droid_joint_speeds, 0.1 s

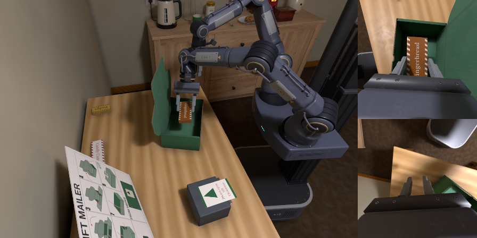R joints 9 25 21 92 -30 72 -7, 477 -214 152, 0 0 -100, -49 87 0, 28. L joints -29 59 7 61 -49 90 -55, 558 38 119, 9 49 -87, 98 -19 0, 56. Torso joints 404. Base. Camera 627 787 758, -4 -73 -68, -100 6 -1

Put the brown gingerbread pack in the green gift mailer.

[0.00, 0.00, 0.00, 0.00, 0.00, 0.00, 0.00, 0.75, 0.01, 0.01, -0.01, 0.05, 0.00, -0.05, 0.03, 0.57, 0.000, 0.000, 0.000, 0.00]
